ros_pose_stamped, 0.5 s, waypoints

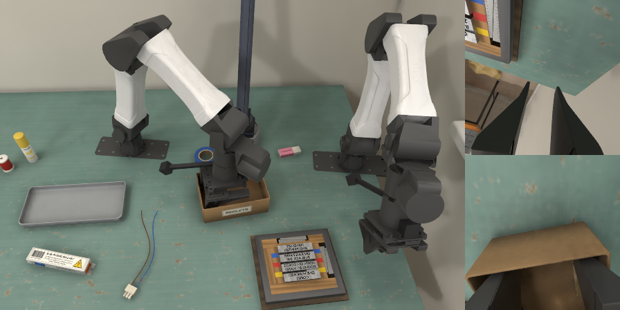R 221 -73 21, -1 -6 -100, -96 -29 2, 58. L 356 293 90, 47 1 -89, -24 96 -11, 30. Camera 735 34 795, -65 -5 -76, -9 100 1
right_pose: {position: {x: 0.2211, y: -0.0725, z: 0.0214}, orientation: {x: 0.804, y: -0.594, z: 0.014, w: 0.025}}
right_gripper: {position: 0.0579}
left_pose: {position: {x: 0.3564, y: 0.2928, z: 0.0899}, orientation: {x: -0.132, y: 0.962, z: -0.026, w: 0.238}}
left_gripper: {position: 0.0298}

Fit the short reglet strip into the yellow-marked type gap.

right_pose: {position: {x: 0.2211, y: -0.0726, z: 0.0174}, orientation: {x: 0.804, y: -0.594, z: 0.014, w: 0.024}}
right_gripper: {position: 0.0394}
left_pose: {position: {x: 0.3558, y: 0.2922, z: 0.0905}, orientation: {x: -0.132, y: 0.961, z: -0.026, w: 0.240}}
